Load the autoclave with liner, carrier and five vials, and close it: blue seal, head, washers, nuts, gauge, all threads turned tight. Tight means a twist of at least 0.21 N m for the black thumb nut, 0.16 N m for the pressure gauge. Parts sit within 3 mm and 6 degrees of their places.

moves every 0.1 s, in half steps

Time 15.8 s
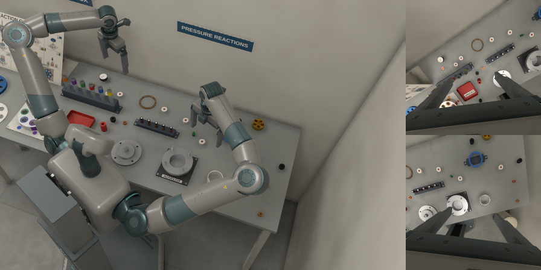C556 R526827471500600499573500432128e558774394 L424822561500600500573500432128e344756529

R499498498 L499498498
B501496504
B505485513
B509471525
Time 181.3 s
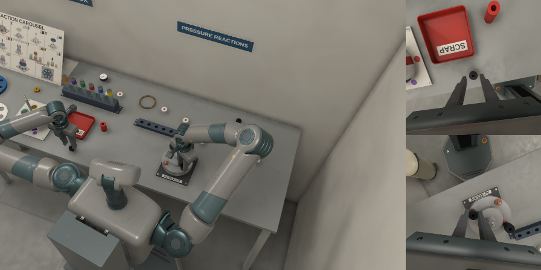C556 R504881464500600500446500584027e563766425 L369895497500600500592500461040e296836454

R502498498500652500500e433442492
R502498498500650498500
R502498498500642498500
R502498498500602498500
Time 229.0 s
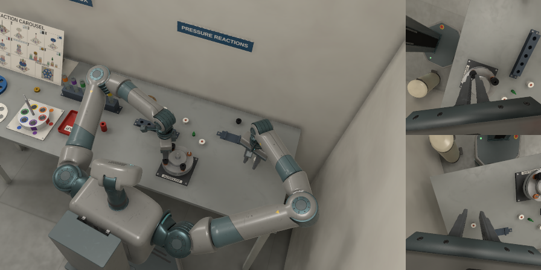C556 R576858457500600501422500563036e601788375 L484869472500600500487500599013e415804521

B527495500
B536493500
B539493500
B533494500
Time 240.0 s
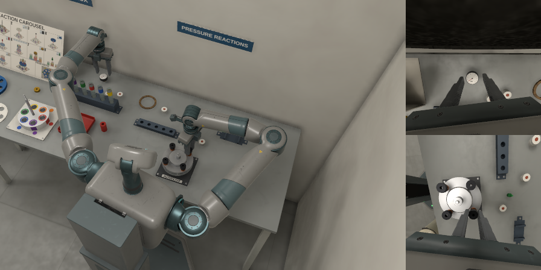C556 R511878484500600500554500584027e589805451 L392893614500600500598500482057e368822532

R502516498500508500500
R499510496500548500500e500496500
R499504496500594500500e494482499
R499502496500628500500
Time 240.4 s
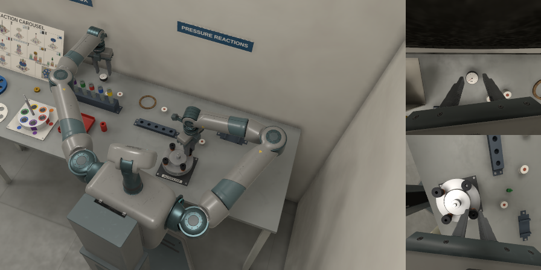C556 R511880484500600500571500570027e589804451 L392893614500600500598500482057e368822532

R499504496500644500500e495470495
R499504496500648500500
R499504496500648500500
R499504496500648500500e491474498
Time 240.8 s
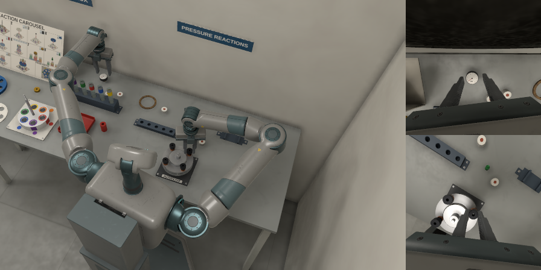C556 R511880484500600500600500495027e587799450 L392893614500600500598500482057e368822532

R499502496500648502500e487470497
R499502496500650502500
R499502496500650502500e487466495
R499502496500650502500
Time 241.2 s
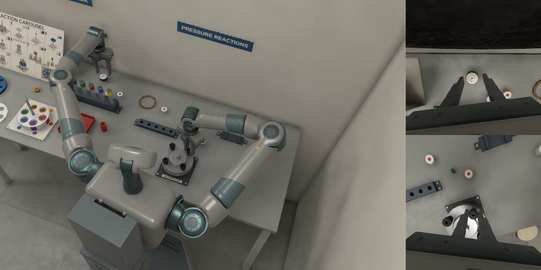C556 R511880484501600500561500421027e585793449 L392893614500600500598500482057e368822532

R499502496500648502500e483462496
R499502496498650502500
R499502496498652502500e480460494
R499504496500654502500
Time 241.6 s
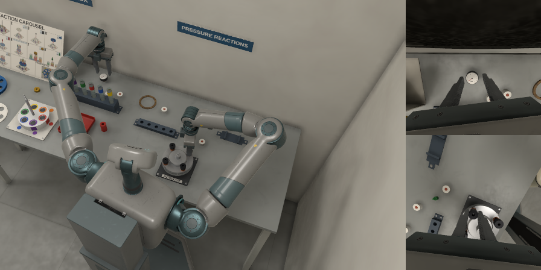C556 R511880484501600500491500400027e583786448 L392893614500600500598500482057e368822532

R499504496500656500500e474456493
R499504496498656500500
R499504496498656500500e468454495
R499504496498656500500
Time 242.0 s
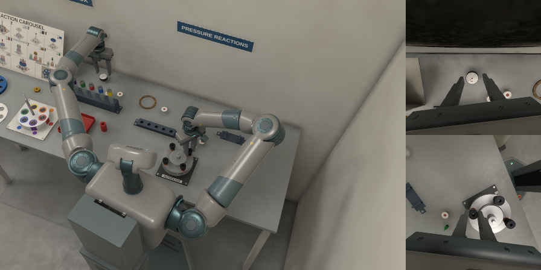C556 R511880484500600500411500454027e579778446 L392893614500600500598500482057e368822532

R499504496500656500500
R499504496500656500500e457448493
R499504496500656500500
R499504496500656500500e445442492
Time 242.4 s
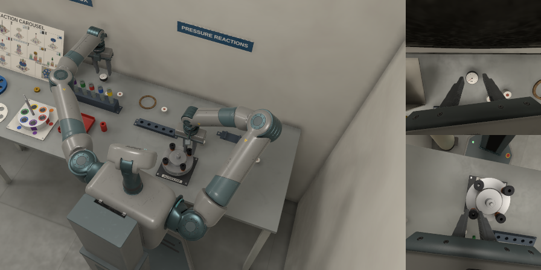C556 R511880484500600500409500541027e572769444 L392893614500600500598500482057e368822532

R499504496498656500500
R499504496498656500500e430440491
R499504496498656500500
R499504496500634500500
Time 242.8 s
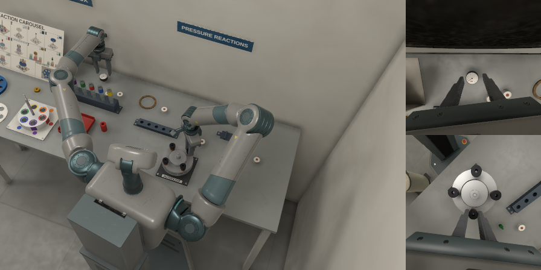C556 R511880484499600500475500597027e562759442 L392893614500600500598500482057e368822532

R499504496500588500500
hold
hold
hold
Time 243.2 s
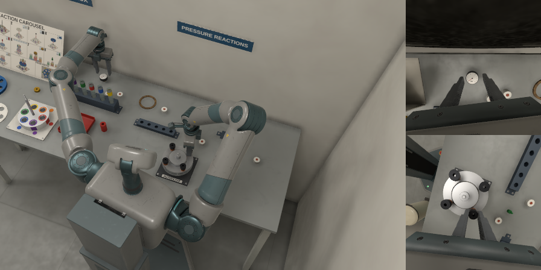C556 R511880484500600500513500599027e555754440 L392893614500600500598500482057e368822532

hold
R499502496500454500510
R499504496500408500509
R499504496500370500500
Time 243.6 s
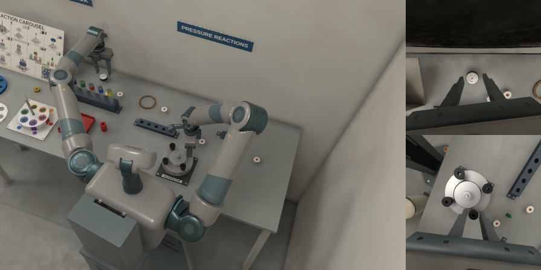C556 R510881484500600500492500600036e559757441 L392893614500600500598500482057e368822532

R502500498500358500500
R502498498502356500500
R500498498502356500500
R502498498502356500500e551560515
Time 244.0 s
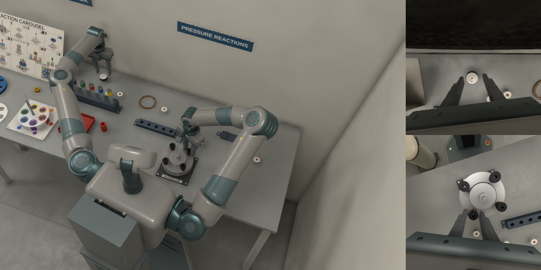C556 R511881484500600500421500562036e570767444 L392893614500600500598500482057e368822532

R502498498500356500500
R502498498500356500500e540556514
R502500498500356500500
R502500498500356500500e532552513
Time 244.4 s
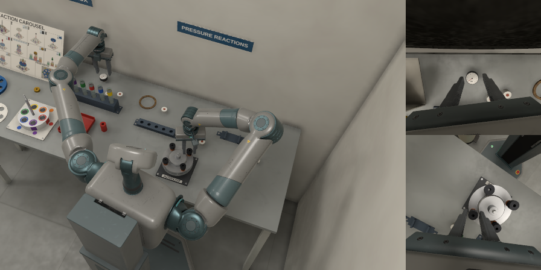C556 R511881484500600500401500483036e577776446 L392893614500600500598500482057e368822532

R500500498500356500500
R500498498500358500500e523548513
R500498498500358502500
R502498498500356500500e524542507
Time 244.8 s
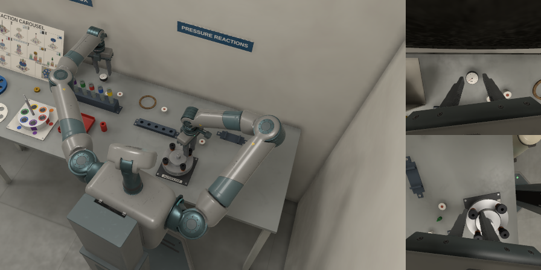C556 R511881484501600500446500416036e581784448 L392893614500600500598500482057e368822532

R502500498500356500500
R502500498500356500500
R500500498500356500500e516540509
R502498498500356500500
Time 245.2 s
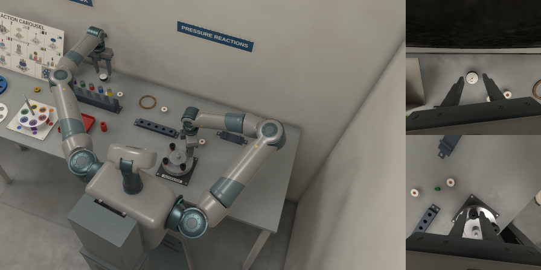C556 R511881484500600500526500404036e585791449 L392893614500600500598500482057e368822532

R501498496502356500500
R499498496502356500500e512538508
R500500498502356500500
R502500498500356500500e506536509
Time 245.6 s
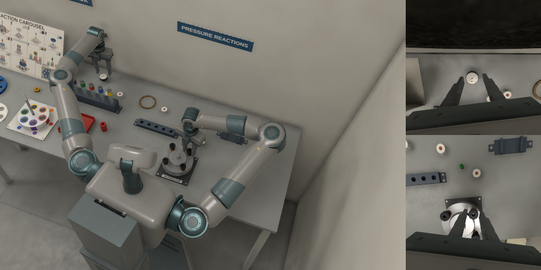C556 R511881484500600501589500455036e587797450 L392893614500600500598500482057e368822532

R502500498500356500500
R502498498500356500500e508532507
R502498498502354500500
R500498498502354500500
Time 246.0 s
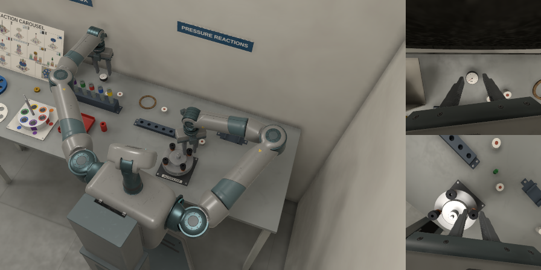C556 R511881484500600500593500536036e588803451 L392893614500600500598500482057e368822532

R500500498502370500500e502532508
R500498498500450500500
R502498498500540500474e496488499
R502498498500608500500
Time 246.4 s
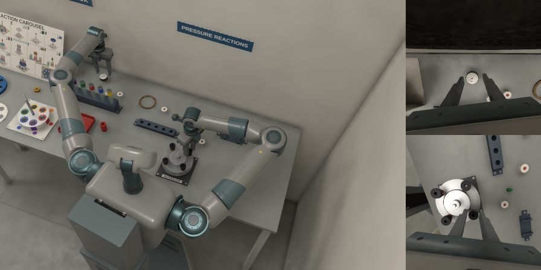C556 R511881484499600500571500571031e589805451 L392893614500600500598500482057e368822532

R501498496500636500500
R501500496500644500500e489472498
R501500496500646500500
R499500496498646500500e487464497
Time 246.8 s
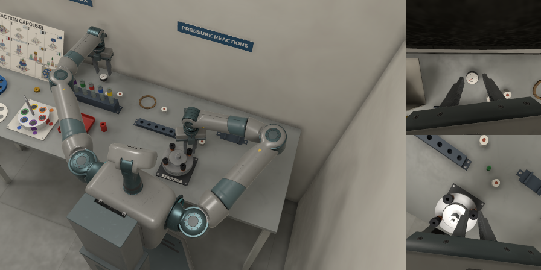C556 R511881484500600501600500509027e588800450 L392893614500600500598500482057e368822532

R499500496498646500500
R499500496498646500500
R499500496498646500500e489466496
R499500496498648502500
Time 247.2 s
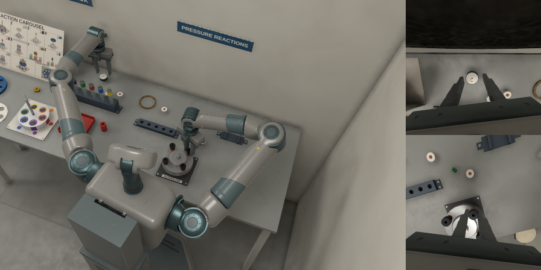C556 R511881484501600500565500424027e586794449 L392893614500600500598500482057e368822532

R499500496498650502500
R499500496500652502500e483466496
R499500496500652500500
R499500496500652502500e478456493
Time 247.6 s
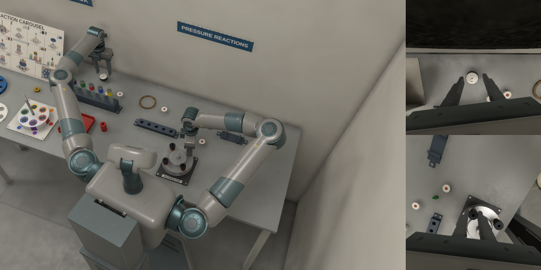C556 R511881484501600500483500401027e583787448 L393893614500600500598500482057e368822532

R499500496498652502500
R499500496500654502500
R499500496500654502500e475456491
R499500496500654502500
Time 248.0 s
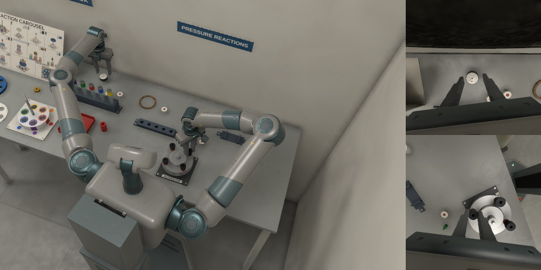C556 R511881484501600500419500441027e579780447 L392893614500600500598500482057e368822532

R499500496498652502500e465450491
R499500496498652502500
R499500496500652502500
R499500496500654500500
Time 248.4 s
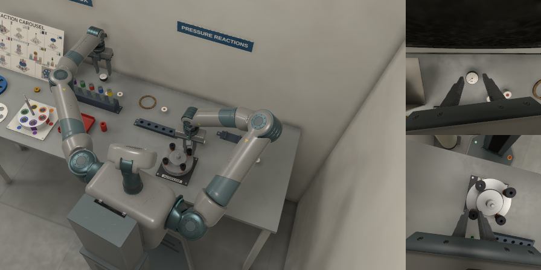C556 R511881484500600500403500526027e573771445 L392893614500600500598500482057e368822532

R499500496500654500500e447446491
R499500496500654500500
R499500496498652500500
R499500496500652500500e426442492
